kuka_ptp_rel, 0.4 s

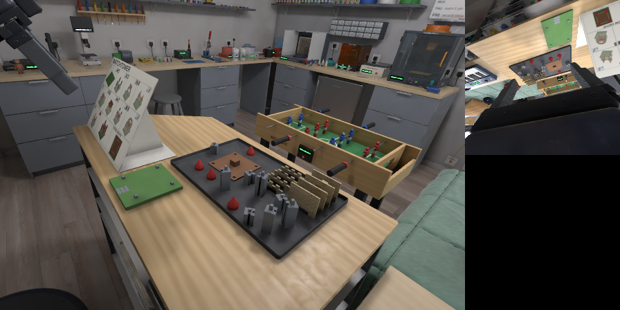R joints 36 -4 95 18 65 -40, 397 -166 332, 50 -2 -87, 1 100 -1, 110. Torso joints 444. Base. Camera 369 -637 429, 55 67 -50, 79 -61 6

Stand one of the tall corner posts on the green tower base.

PTP_REL {A1 -0.04, A2 -0.05, A3 0.03, A4 -0.03, A5 -0.01, A6 0.04}
SET_base({forward 29.7, left -120.1, turn_left 0.28})
